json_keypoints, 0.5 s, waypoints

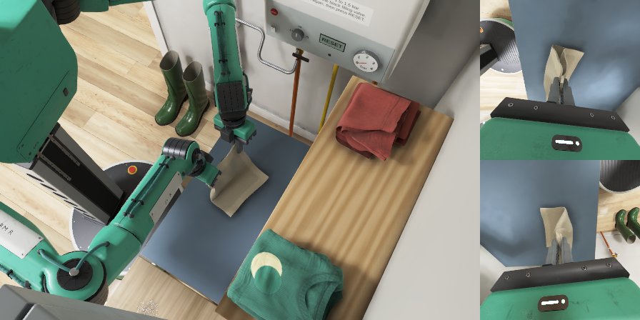R 519 62 1063, 17 14 -98, -97 20 -14, 6. L 553 178 1063, 9 -19 -98, 97 -21 13, 5. Base. Camera 816 -273 2142, -20 35 -91, 92 38 -6
{"right": {"points": [498.2, 44.7, 1179.6, 531.3, 59.0, 1064.4, 506.1, 64.3, 1060.7]}, "left": {"points": [542.5, 200.7, 1180.2, 565.5, 175.9, 1064.5, 541.3, 181.1, 1061.2]}, "base": [0.0, 0.0, 0.000]}

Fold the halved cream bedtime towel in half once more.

{"right": {"points": [488.9, 46.7, 1171.1, 521.8, 61.1, 1055.9, 497.6, 66.2, 1052.3]}, "left": {"points": [524.9, 203.7, 1175.1, 545.7, 179.3, 1059.1, 526.3, 183.5, 1056.5]}, "base": [-0.1, 0.0, 0.000]}
